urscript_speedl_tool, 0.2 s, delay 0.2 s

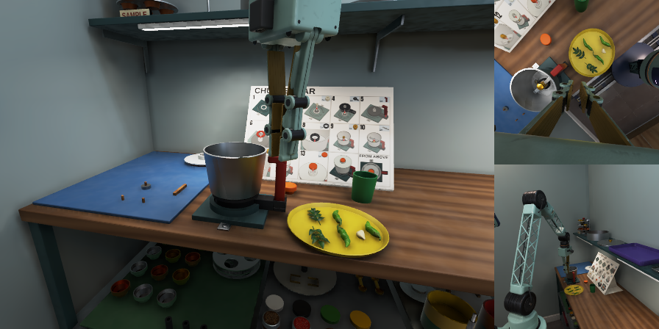R 62 95 411, 0 100 1, 47 1 -88, 19. Camera 266, 0 30 95, 100 -1 0

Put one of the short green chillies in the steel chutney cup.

speedl(in_tool([0.049, 0.062, 0.053, 0.01, 0.02, -0.71]), a=5)
rq_move(228)
